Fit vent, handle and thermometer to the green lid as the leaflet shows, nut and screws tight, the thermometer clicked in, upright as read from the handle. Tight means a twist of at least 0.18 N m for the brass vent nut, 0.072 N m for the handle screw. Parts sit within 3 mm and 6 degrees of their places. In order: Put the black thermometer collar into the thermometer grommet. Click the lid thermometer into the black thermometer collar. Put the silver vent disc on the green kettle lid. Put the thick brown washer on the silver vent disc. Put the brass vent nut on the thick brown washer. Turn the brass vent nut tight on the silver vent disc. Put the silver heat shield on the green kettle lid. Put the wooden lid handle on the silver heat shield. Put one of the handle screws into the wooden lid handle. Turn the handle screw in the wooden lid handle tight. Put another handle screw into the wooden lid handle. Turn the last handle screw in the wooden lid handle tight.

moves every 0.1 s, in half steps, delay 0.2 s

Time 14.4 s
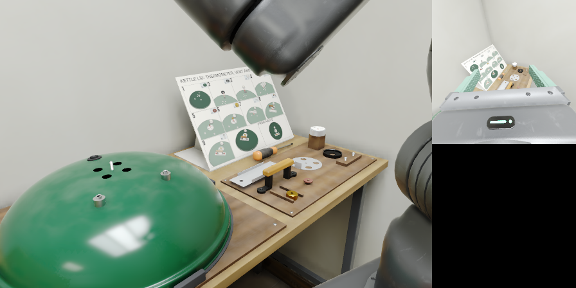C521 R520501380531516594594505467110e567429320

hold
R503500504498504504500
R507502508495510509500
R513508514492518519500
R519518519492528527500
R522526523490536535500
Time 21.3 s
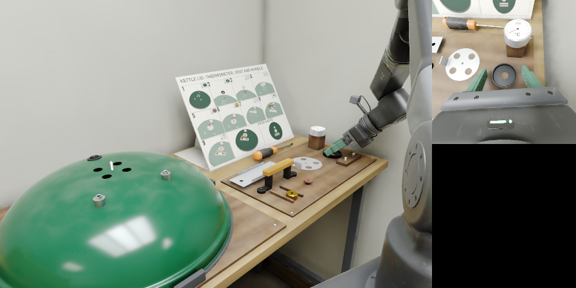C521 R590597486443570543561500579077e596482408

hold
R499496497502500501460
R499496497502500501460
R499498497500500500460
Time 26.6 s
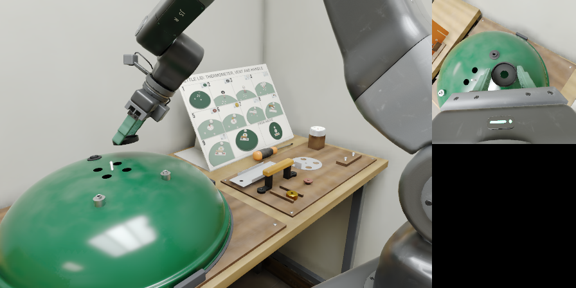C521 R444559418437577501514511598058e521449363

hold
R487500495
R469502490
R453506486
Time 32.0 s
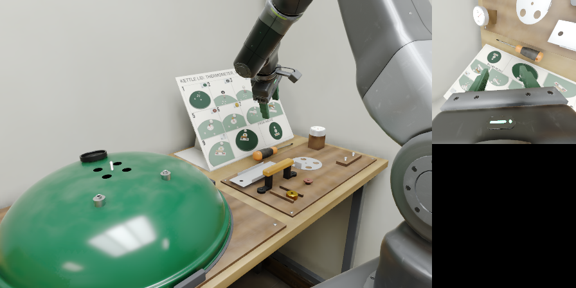C521 R542561488522582552460556428070e541456386

R564506526490456456500
R563508523487458457500
R564508521485458456500
R562508520485458456500
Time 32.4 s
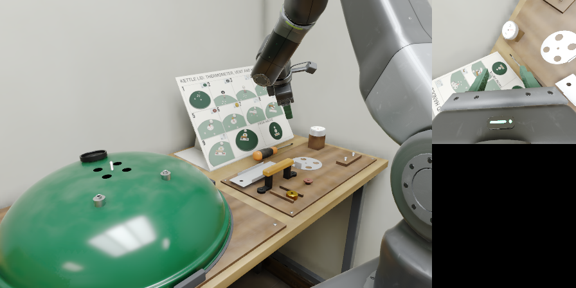C521 R557563494532578555507556417070e546459391

R559510516483458456500
R558510515483458456500
R558512515481458455500
R555518512480462457500
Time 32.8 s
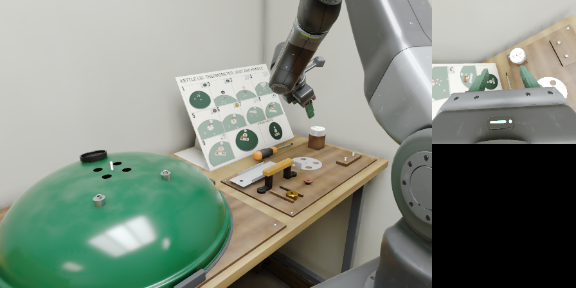C521 R570566498539573556550535421070e552463396

R545532509483468464500
R536546506488474473500
R521546503492484485500
R507538499497494494500
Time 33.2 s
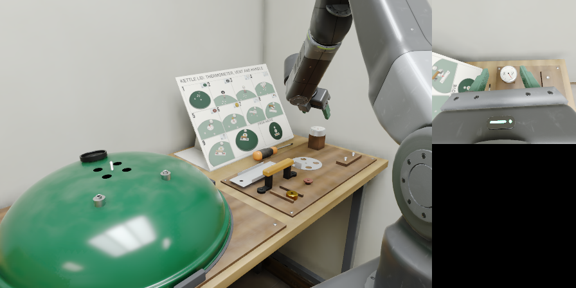C521 R581572501545568558576505435070e558468402

R499520497
R499504497
hold
hold
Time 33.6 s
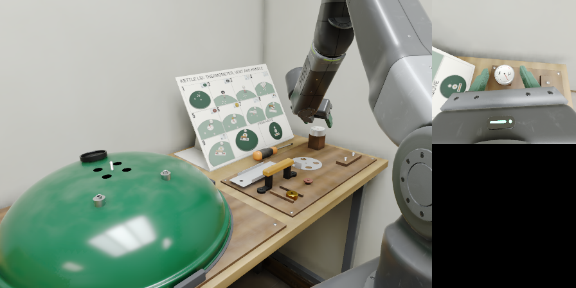C521 R583579502545568558579499439070e560473406

hold
hold
R497496496
R496496495
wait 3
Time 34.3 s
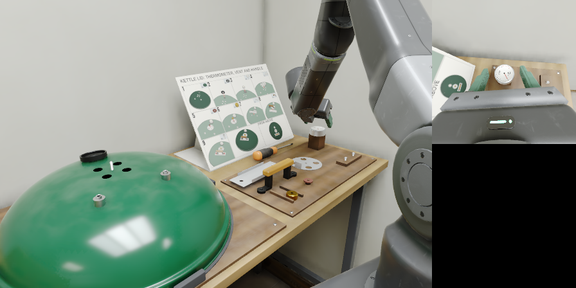C521 R583579501545568558579500439070e560472406

R504510505
R507520508
R506524506
R502520501
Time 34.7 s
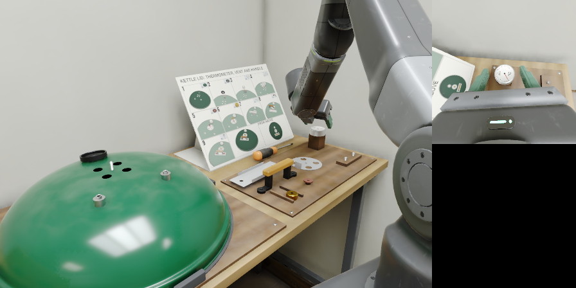C521 R584580502545568558579500439070e560473406

R499510497
hold
hold
R499498497502500501460
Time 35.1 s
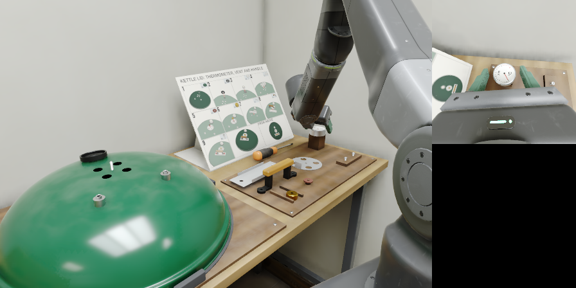C521 R584584503545568558579500439070e561477409

R499498497502500501460
R501498498500500500460
hold
R499498497500500500460
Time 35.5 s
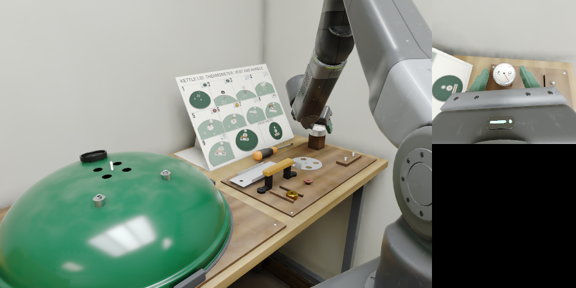C521 R584584503545567559579500439070e561476409

R499498497500500500490
R499498497500500500490
R499498497500500500490
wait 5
R499480497
R498462499
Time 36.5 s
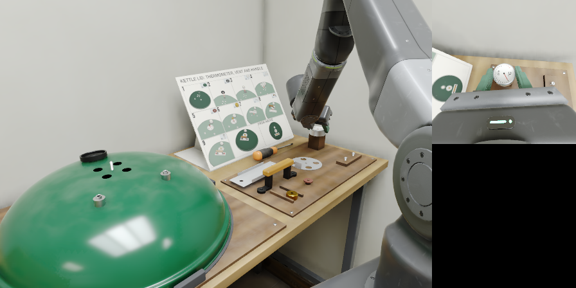C521 R584584503545568558579500439049e561477409

R498450499
R497446496
R491444495501500498500
R476446494
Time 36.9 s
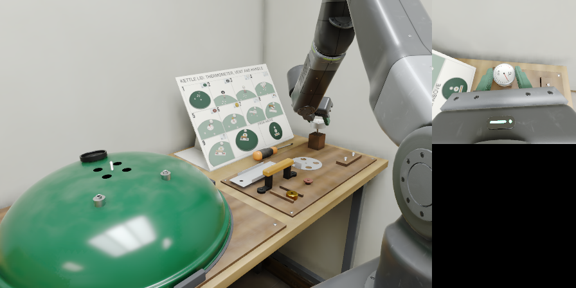C521 R584576503545568558579500439049e560473406

R437458486500500496500
R403470477498502492500
R387474466499502490500
R383474459498500492500
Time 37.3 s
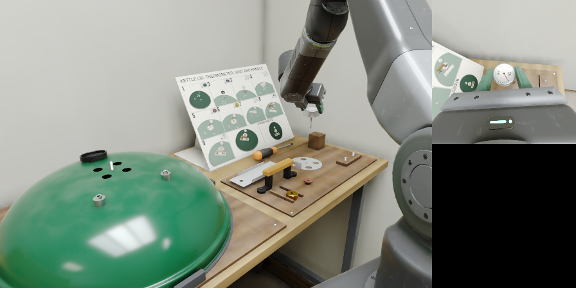C521 R574567501546567558579498439049e555467401

R387476452496500491500
R390476447496502491500
R390476442498502492500
R390476442498500492500
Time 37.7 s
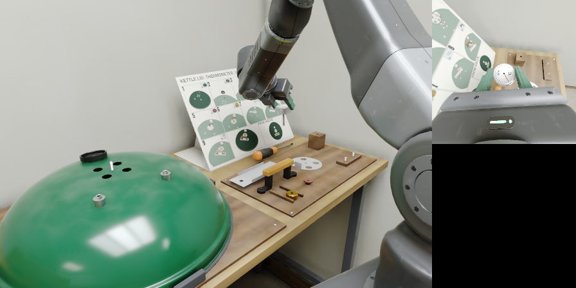C521 R549561492552565556578491439049e540464394

R392476443498500492500
R392476443498502495500
R390476442498502495500
R389478444500500496500
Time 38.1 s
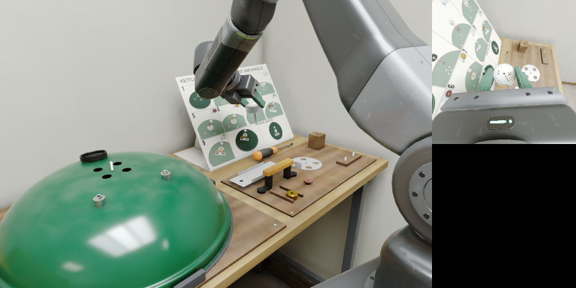C521 R524556479556562555577485438049e525462386

R391480445
R391480445501502498500
R388482446
R387486448
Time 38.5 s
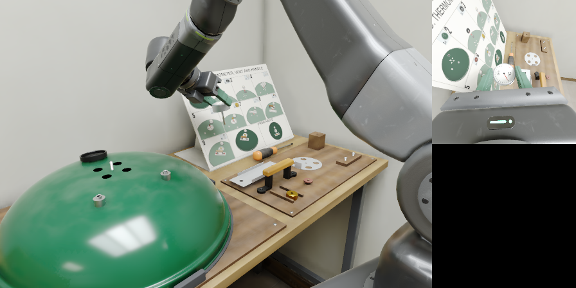C521 R499552467558561555577483438049e512463377

R390486447499500502500
R390488442500500504500
R392488439499500506500
R395490434
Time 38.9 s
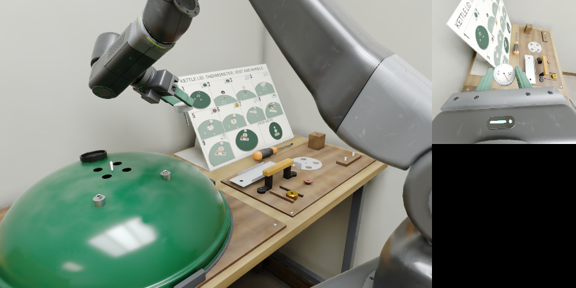C521 R474549455558561554576483437049e499468370

R401492428497500505500
R403492422497500505500
R409492416495500504500
R415494413494498503500
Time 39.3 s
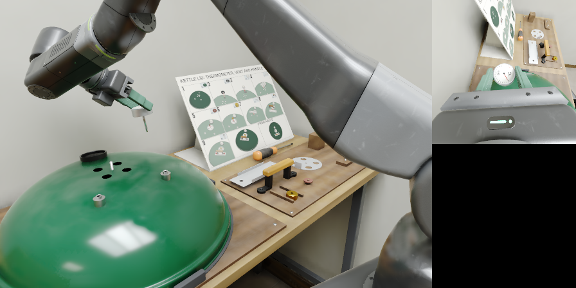C521 R450547440555564553577485438049e488475361

R427496417494498503500
R440500426495498504500
R463512450496498503500
R484522475
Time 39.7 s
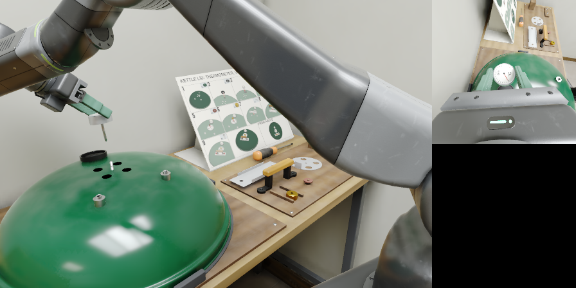C521 R431546421553568551578485439049e479481352

R497516494
hold
hold
hold
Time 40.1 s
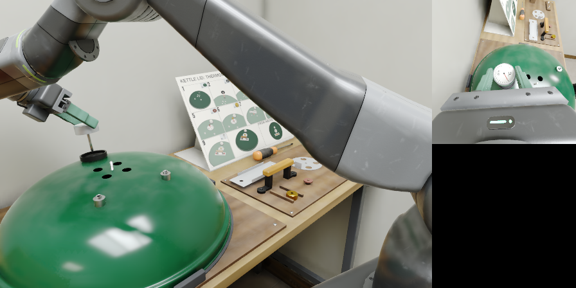C521 R427550416553568551578484440049e476485348

hold
hold
R504498500
R506498501
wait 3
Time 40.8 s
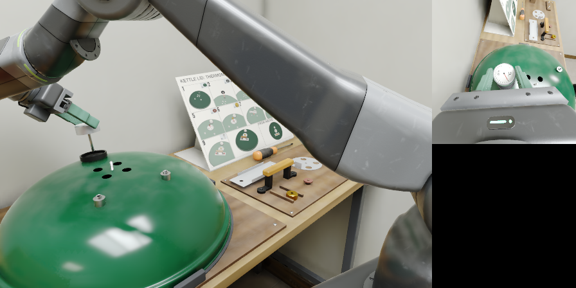C521 R428550417552569551578484440049e476485348

R505504496499500502500
R506512494498500504500
R505516496
R502518496
R505520496
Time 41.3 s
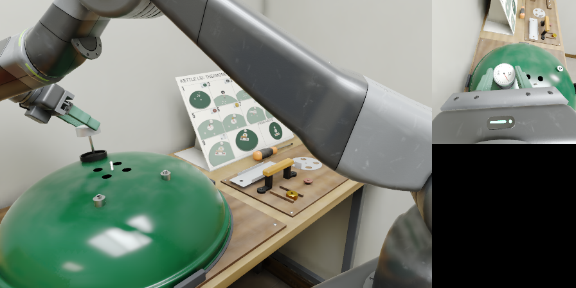C521 R428552416552569550579485440049e476484348

R505520496
R505518496
R505516496
hold
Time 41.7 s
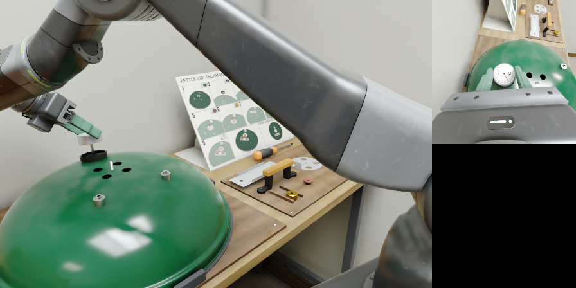C521 R428556416552570550579485440049e476485348

R503506499
hold
hold
R504506497
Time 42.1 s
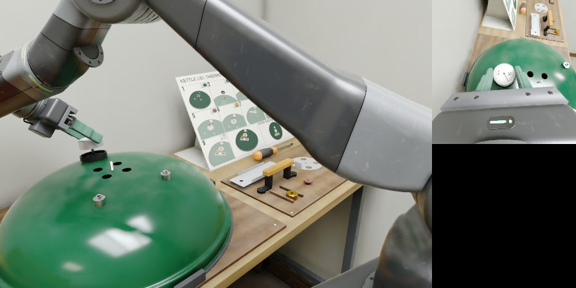C521 R429558415552569550579485440049e475486348

R504514497
R505520496
R506524497
R506528497
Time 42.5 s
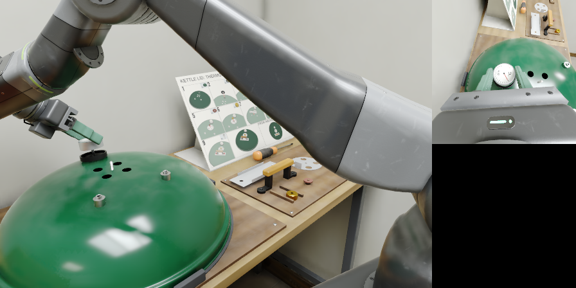C521 R429559415552569550579485440049e475486348

R506524497
R506524497
R506522497
R504516497
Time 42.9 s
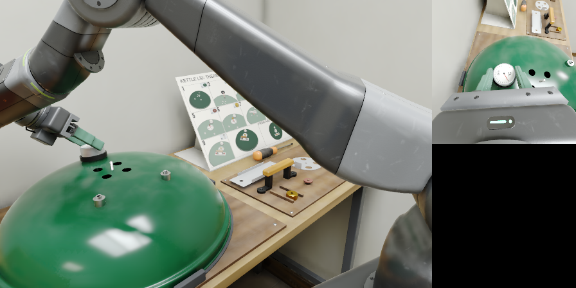C521 R429563415552569551579485440049e475487348

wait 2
R504510497
R503504499
R503500499
R503496499
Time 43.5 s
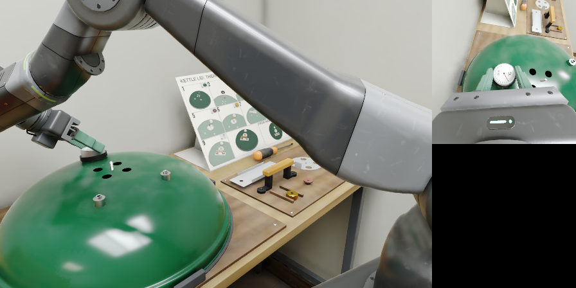C521 R429564415552569551579485440049e474487348

hold
R503494499
hold
hold
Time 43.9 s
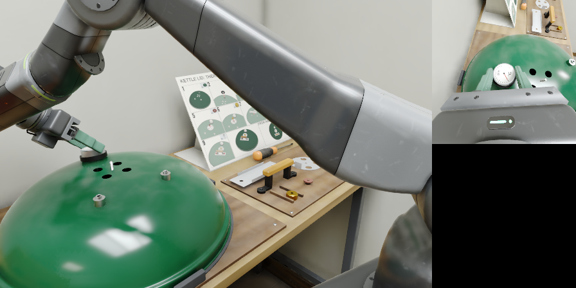C521 R429564415552569550579485440049e474487348

R503496499500500500513
hold
hold
hold
hold
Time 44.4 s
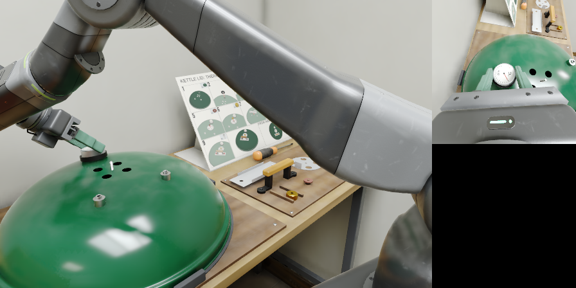C521 R429563415551570550579485440059e475487348

hold
R503500499
hold
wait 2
R500480500
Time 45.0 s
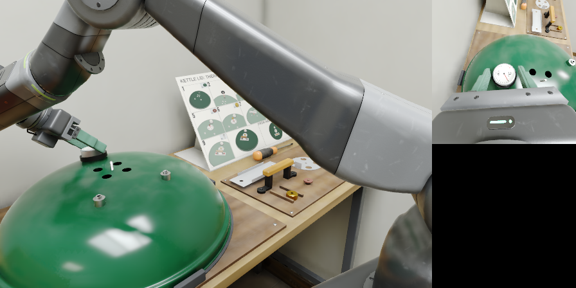C521 R429564415552570550579485440062e475487348

R504462505500502500500
R528464520500510500500
R561476535499518497500
R592494544498526495500
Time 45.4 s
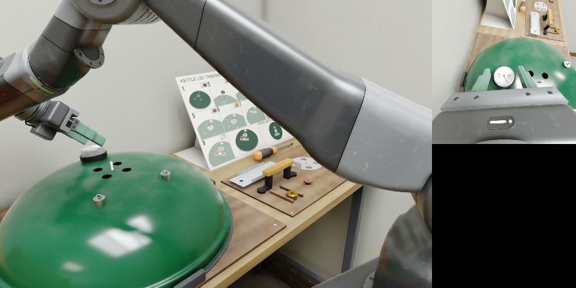C521 R430559416552570549578485439062e475486348

R614506546498532495500
R625512543498534495500
R629510536498534495500
R630508525498536492500
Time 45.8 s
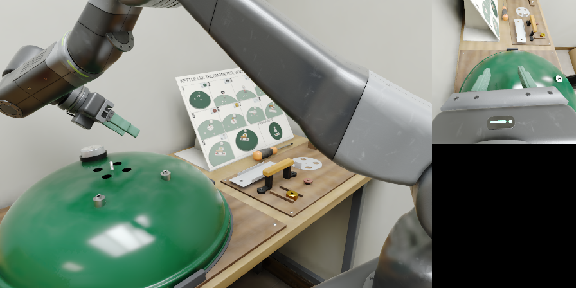C521 R451559426564568536562481424062e481481357

R631508519498536492500
R630508516499536493500
R628506515501538494496
R626510519503542495500
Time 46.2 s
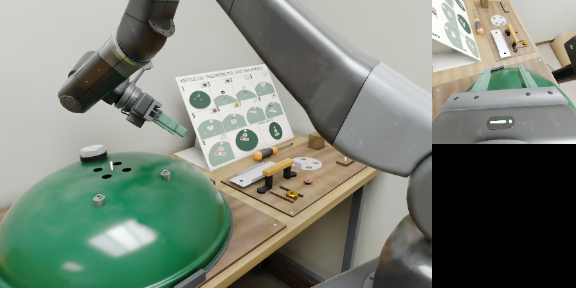C521 R480561431574565516539477411062e491475367

R626516523504546497489
R621520532505550498500
R615522540510552499492
R607530549513552500500
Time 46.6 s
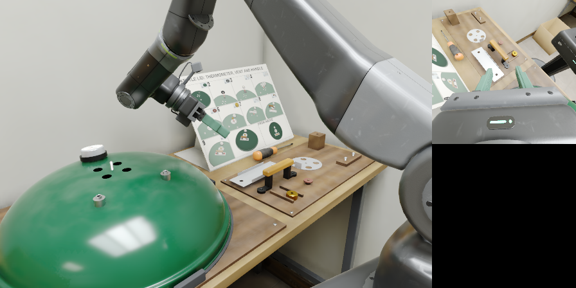C521 R508564436578563491506479402051e502473378

R604534556515552501490
R600536559517552502500
R599538561517550502491
R599538556515548501500
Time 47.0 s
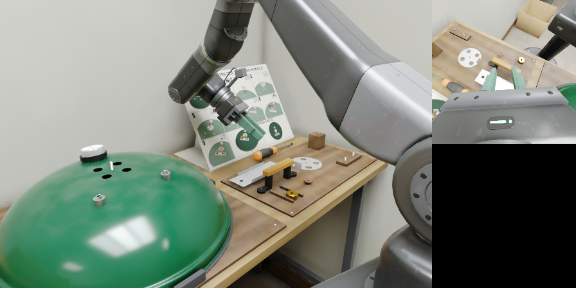C521 R531571448569565467466489407033e515478395

R597542548515546501497
R579550534512536500500
R555556521507524499500
R527552510504512500500
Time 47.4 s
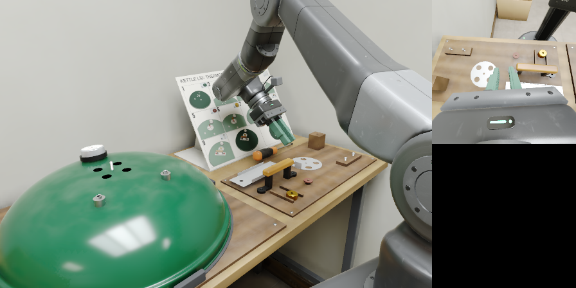C521 R553581459553570452435498424021e531488409

R508540502
R501522498
hold
R499498497
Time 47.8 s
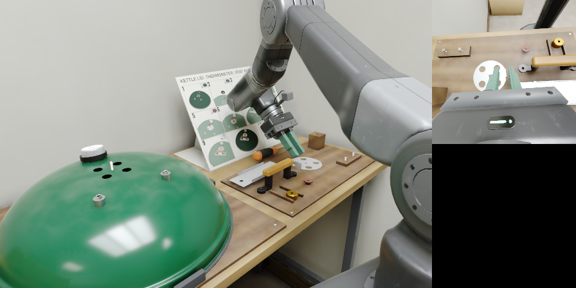C521 R558591462549571450429499430021e537497415

hold
hold
hold
R497498496
hold
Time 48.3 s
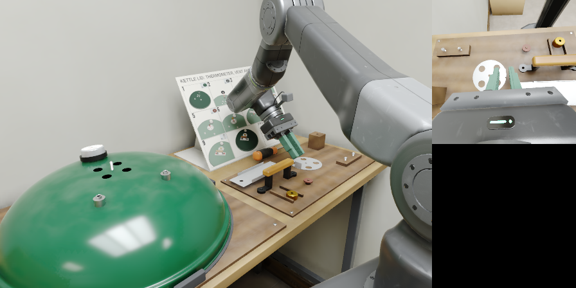C521 R558591462549571450429500430021e536497415

hold
hold
R504512493
R509526487503500499500
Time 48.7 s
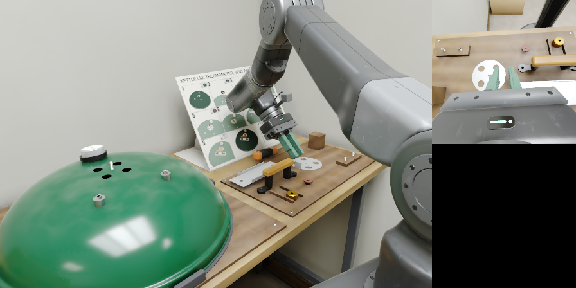C521 R558591461549572450429500430021e536497415

R507530488
R502526496
R499516497
hold
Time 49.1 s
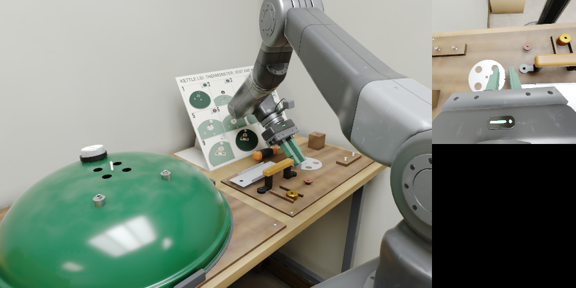C521 R559597460549572451429501430021e536498416

hold
R500498500500500500479
hold
hold
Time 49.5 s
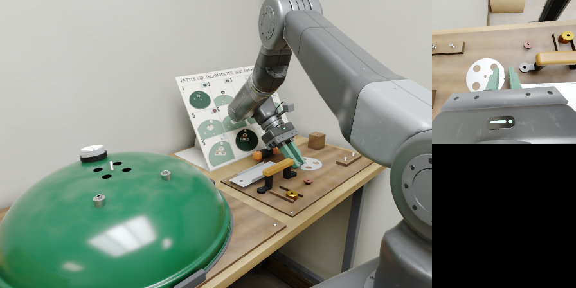C521 R559598460549572451429501430021e536499416

hold
hold
hold
hold
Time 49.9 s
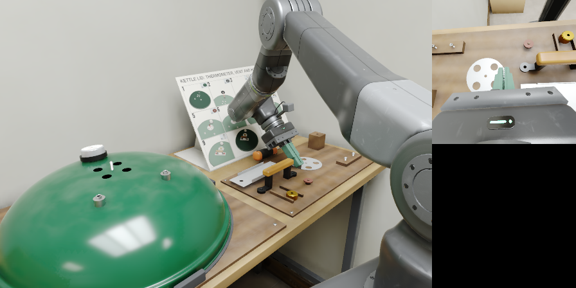C521 R559598460549572451429500430002e536499416

hold
R499480497
R499458497501496498500
R499442502507480495500
R495434504513462489500
R487426507515450485500
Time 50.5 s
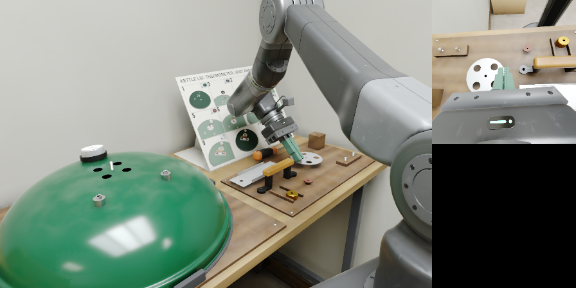C521 R559593460552572453431502427002e536496415

R480426507517444486500
R474426506514440487500
R469428503511438488500
R459434500509438491500
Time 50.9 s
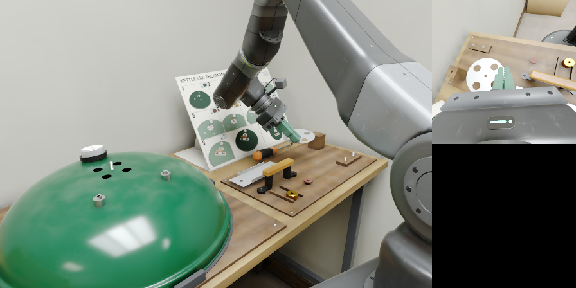C521 R556577462571569486465517408002e530479404

R452438497508438493500
R443442492506438494500
R436448488504438493500
R428454481501438494500
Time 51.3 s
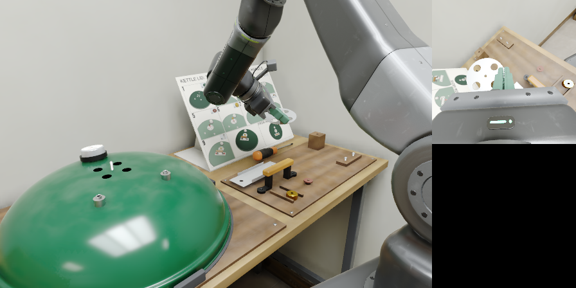C521 R546562462572564526513524404002e527463388

R421460478500438496500
R415464472500438496500
R409470466499438497500
R404474459497436496500
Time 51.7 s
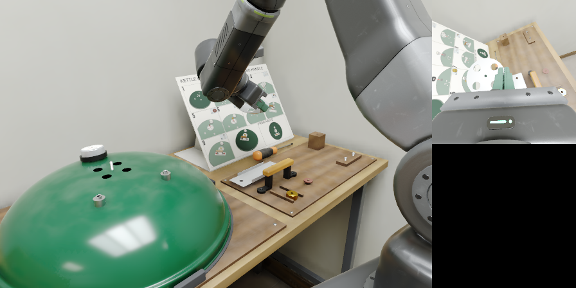C521 R529553458555560558557523422002e528452373

R400478454497436496500
R395480450497438496500
R391482445496438495500
R392486434497438494500
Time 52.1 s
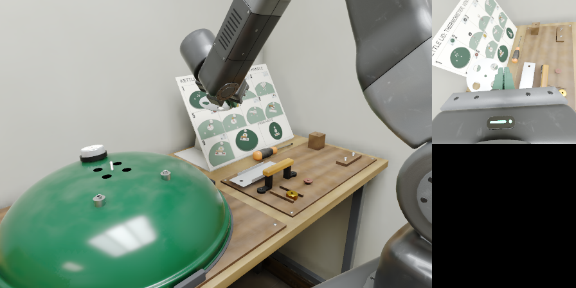C521 R506547448523560576588519458002e530444361

R395488425497438494500
R402492412495438493500
R409496403496438491500
R421500393494438490500
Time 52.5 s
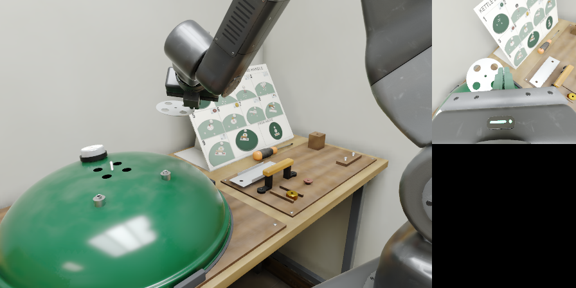C521 R482545433490562578599513503002e533440351

R432506386493438487500
R448514383494440485500
R461526388496446486500
R477538421496464491500
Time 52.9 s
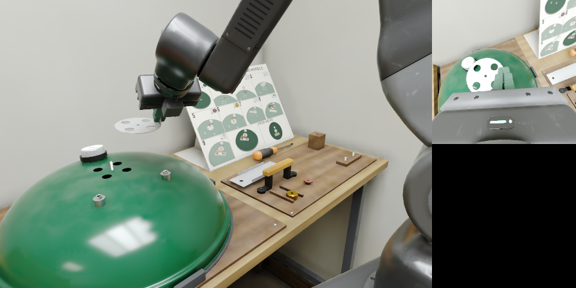C521 R466546408462567563588505548002e536436343

R490546460497482494500
R496540486498492499500
R499526497499496502500
R502512501
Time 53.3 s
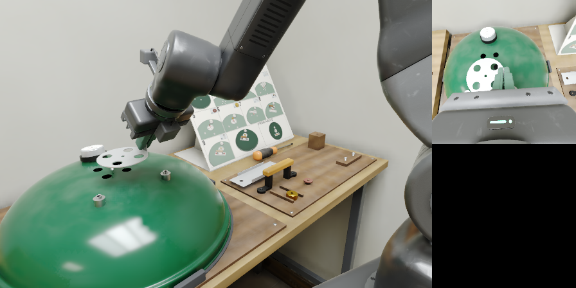C521 R461555393453572552574500567002e536436343

hold
hold
hold
hold
R502498501
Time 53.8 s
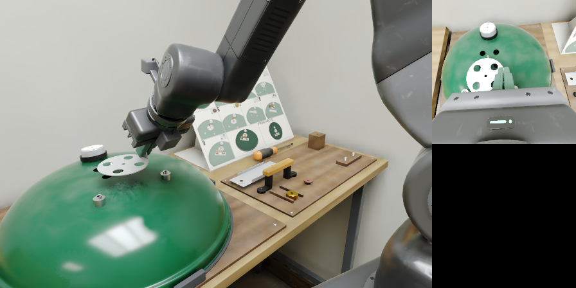C521 R461558393452572551574500568002e534438346

R504498502
hold
R502498501
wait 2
R489500512
R477502526
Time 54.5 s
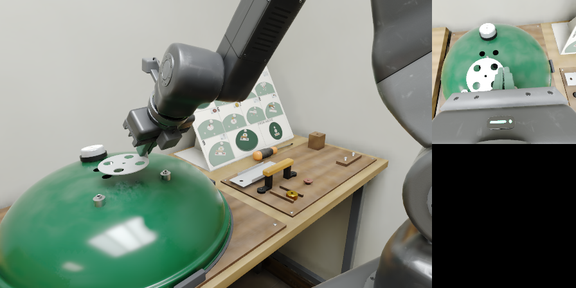C521 R462557394452571551574500568002e534438346

R466504536498502499500
R462504541
R467504535
R479506523
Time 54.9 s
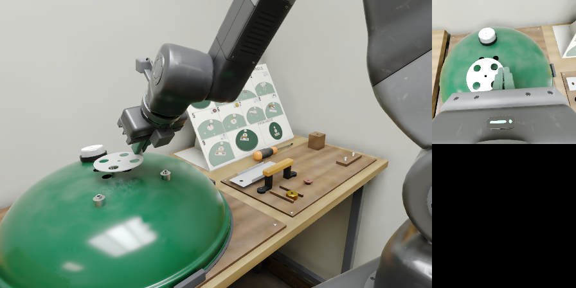C521 R457558399453572551574501567002e531440349

R490510510
R499512502
R503508499
hold
